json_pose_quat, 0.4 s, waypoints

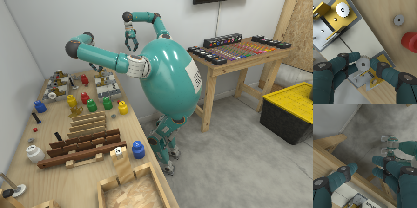R 356 -200 1061, 0 0 -100, -100 1 0, 25, tips 0 -22 145, 12 20 147, -12 20 147. L 525 64 976, 0 0 -100, 100 10 0, 16, tips 0 16 145, 12 -16 146, -12 -18 146. Base. Camera -387 948 1443, 36 -73 -57, -92 -40 -7
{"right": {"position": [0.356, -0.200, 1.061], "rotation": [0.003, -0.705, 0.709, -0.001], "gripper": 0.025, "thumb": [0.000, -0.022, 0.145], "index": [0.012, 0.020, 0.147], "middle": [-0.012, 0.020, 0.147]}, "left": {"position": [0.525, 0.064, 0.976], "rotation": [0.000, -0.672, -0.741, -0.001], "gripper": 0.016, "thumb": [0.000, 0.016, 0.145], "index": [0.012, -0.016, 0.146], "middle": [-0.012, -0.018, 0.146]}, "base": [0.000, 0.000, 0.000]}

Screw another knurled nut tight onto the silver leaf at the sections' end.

{"right": {"gripper": 0.024, "thumb": [0.000, -0.021, 0.145]}, "left": {"position": [0.517, -0.013, 0.988], "rotation": [-0.002, -0.451, -0.892, 0.001], "gripper": 0.001, "thumb": [0.000, 0.007, 0.142], "index": [0.012, -0.009, 0.144], "middle": [-0.012, -0.010, 0.144]}}
